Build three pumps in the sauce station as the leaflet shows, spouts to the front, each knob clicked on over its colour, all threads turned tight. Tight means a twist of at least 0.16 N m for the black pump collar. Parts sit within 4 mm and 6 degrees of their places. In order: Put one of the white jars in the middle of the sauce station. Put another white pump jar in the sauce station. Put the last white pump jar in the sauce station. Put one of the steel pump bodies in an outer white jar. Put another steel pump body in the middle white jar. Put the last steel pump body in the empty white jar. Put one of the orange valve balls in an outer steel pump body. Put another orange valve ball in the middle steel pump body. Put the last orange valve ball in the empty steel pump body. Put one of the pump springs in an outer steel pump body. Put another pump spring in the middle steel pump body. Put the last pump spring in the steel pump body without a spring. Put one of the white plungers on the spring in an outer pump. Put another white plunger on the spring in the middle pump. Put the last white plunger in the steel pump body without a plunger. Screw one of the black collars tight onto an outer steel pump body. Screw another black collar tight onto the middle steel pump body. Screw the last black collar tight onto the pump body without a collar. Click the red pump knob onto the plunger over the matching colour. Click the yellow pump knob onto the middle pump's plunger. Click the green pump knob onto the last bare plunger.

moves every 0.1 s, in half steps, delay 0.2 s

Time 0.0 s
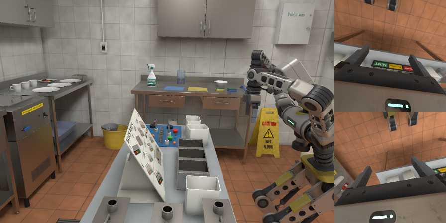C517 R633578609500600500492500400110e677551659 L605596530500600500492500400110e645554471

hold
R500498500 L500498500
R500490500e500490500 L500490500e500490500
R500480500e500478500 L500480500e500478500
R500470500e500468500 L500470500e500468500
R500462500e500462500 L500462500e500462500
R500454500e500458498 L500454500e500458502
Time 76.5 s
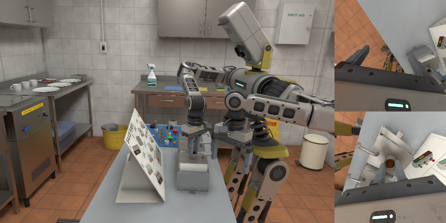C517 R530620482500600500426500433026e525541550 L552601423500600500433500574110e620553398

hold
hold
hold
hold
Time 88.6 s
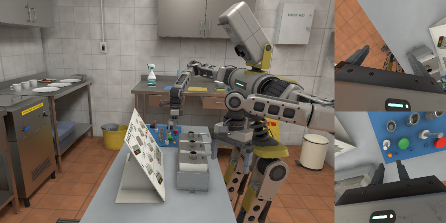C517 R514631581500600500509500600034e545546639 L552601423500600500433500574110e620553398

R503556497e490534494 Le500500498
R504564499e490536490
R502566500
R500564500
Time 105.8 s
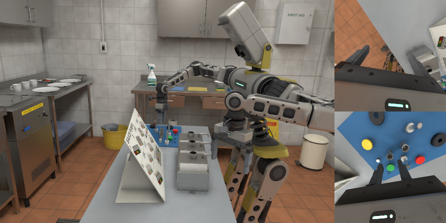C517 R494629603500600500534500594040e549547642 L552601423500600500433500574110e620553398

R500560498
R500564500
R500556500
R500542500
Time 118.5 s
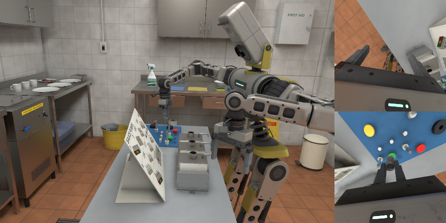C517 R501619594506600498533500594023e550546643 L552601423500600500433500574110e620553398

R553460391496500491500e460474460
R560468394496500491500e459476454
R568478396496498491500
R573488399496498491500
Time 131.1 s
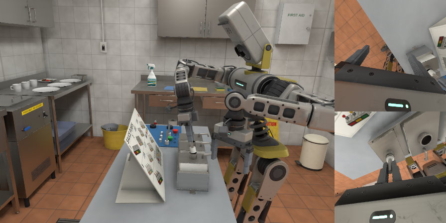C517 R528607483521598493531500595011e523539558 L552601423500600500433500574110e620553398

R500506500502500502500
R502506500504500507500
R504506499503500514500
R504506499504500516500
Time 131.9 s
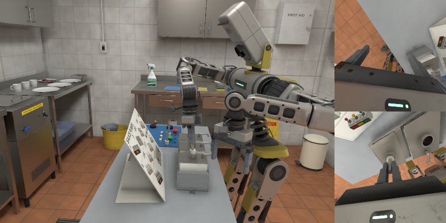C517 R529609483510599497531500595011e524536555 L552601423500600500433500574110e620553398

R506508499502500510500
R504508499
R502510500500500502500
R500512500
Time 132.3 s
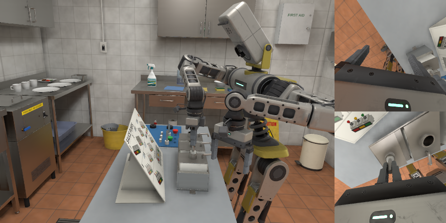C517 R530611483502600499531500595011e526533552 L552601423500600500433500574110e620553398

R500512498
R500510500
R500510500
R500510500500500502500
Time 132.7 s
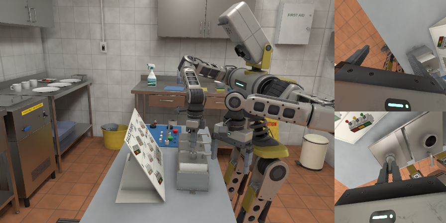C517 R530613482501600499531500595011e526534551 L552601423500600500433500574110e620553398

R502512500
R502512500
R500512500
R500510500
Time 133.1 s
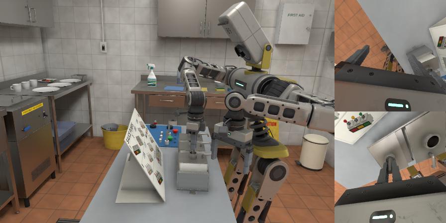C517 R530616483500600500531500595011e526535550 L552601423500600500433500574110e620553398

R500508500
R500504500
R500502500500500502517
hold
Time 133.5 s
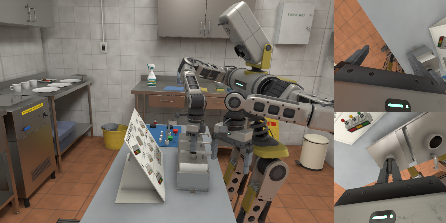C517 R530618483500600500531500595011e526536550 L552601423500600500433500574110e620553398

hold
hold
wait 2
R500474500
R500442500
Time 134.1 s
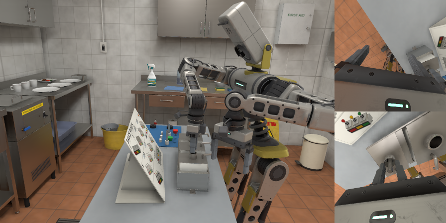C517 R530618483499600500531500595028e526536550 L552601423500600500433500574110e620553398

R497410507
R494396520
R483418559
R472456601
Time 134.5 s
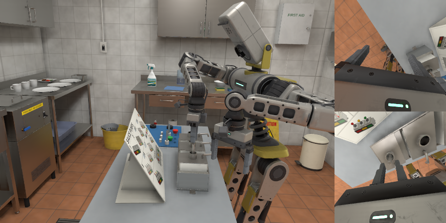C517 R530603483499600500531501595028e527530552 L552601423500600500433500574110e620553398

R467496623500502498500
R464524627502502498503
R465540625502502500500
R465546625
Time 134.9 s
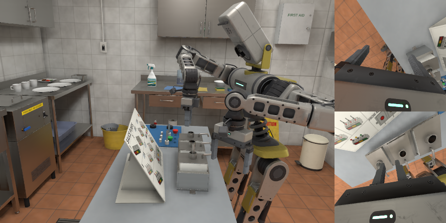C517 R524596505499600499531501595028e524522572 L552601423500600500433500574110e620553398

R465548625
R465548623502502500500e516524607
R467548623e526524603
R467548623e533528599
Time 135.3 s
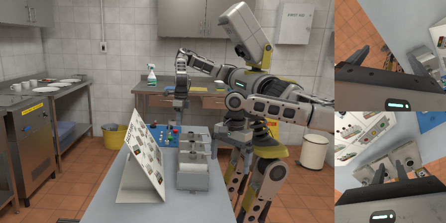C517 R515607536500600500532500595031e525528603 L552601423500600500433500574110e620553398

R466548621500502500500e538534592
R466548619
R469548614e545550578
R471544605
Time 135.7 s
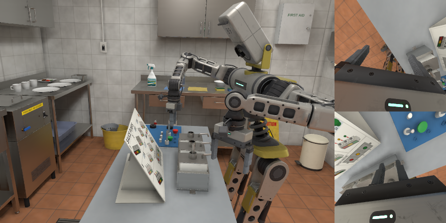C517 R509616559500600499534501594031e531533620 L552601423500600500433500574110e620553398

R478532581502502500500
R485520553
R491510525e511514514
R497504507
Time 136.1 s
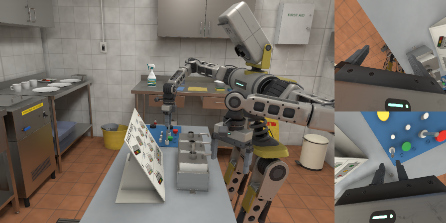C517 R504624579500600500534500594031e540541634 L552601423500600500433500574110e620553398

hold
hold
hold
hold
R500520500
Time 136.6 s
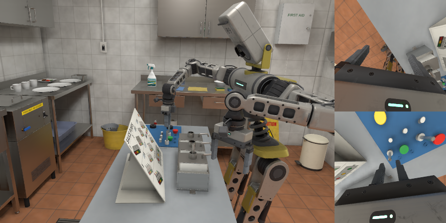C517 R503625581500600500534500594031e542543636 L552601423500600500433500574110e620553398

R500542498
R500558498
R500562500
R500552502e493534495
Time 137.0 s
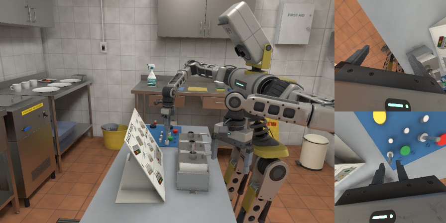C517 R503631581500600500534500594031e540545635 L552601423500600500433500574110e620553398

R500538500
R500520500
R500506500
R500500500
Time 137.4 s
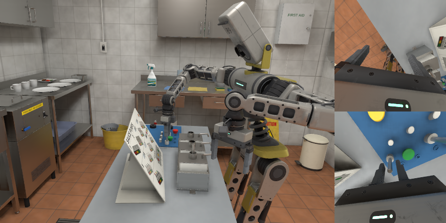C517 R503642581500600500534500594031e538551633 L552601423500600500433500574110e620553398

hold
R500500500500500500469
hold
hold
hold
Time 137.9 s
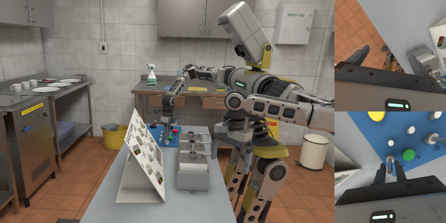C517 R503642581500600500534500594012e538551633 L552601423500600500433500574110e620553398

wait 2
R500476498
R502450491
R506432464499500496500
R509424432496498493500
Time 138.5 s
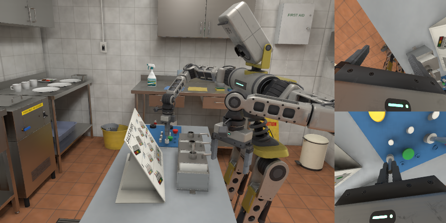C517 R503638580500600500534500594011e539551633 L552601423500600500433500574110e620553398

R510422411496498493500
R514422402498498490500e461462445
R519426397498498490500
R525430396496498491500
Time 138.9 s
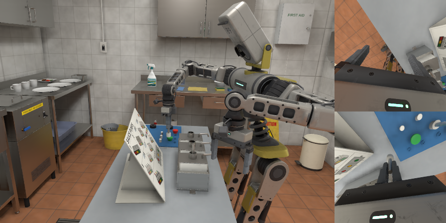C517 R505622565505600498534500594011e535545629 L552601423500600500433500574110e620553398

R535440393495498489500
R543450394495498489500
R553462391496498491500
R562474393496500491500
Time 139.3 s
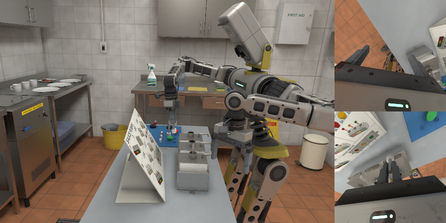C517 R512608542512599496532500595011e526538614 L552601423500600500433500574110e620553398

R566484403496500491500e481488418
R560492414496498491500
R543502437
R526512461499500496500
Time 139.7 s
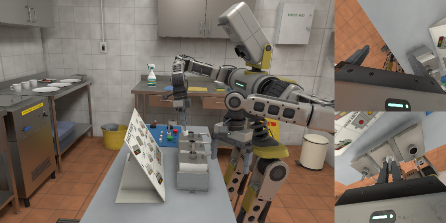C517 R525602520519598494531500595011e521535596 L552601423500600500433500574110e620553398

R512508483
R503502495
R500500500
hold
